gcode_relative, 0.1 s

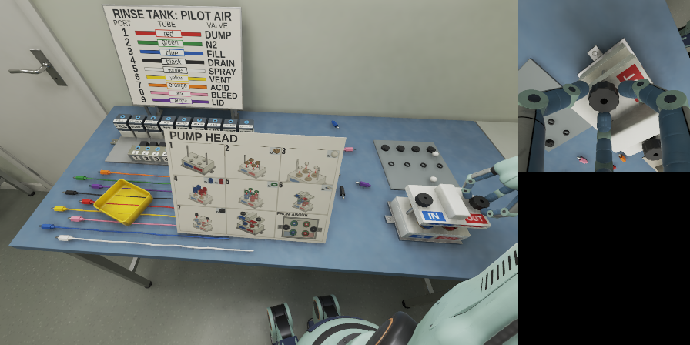R 215 -394 138, 0 0 -100, -14 99 0, 39, tips 0 -27 147, 24 14 147, -23 14 147. Base. Head -10 53. Camera 48 197 610, 59 -11 -80, -17 -98 0

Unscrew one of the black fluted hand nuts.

G91 G1 X0.0 Y0.0 Z0.0 A0.0 B0.0 C0.0 S41.4
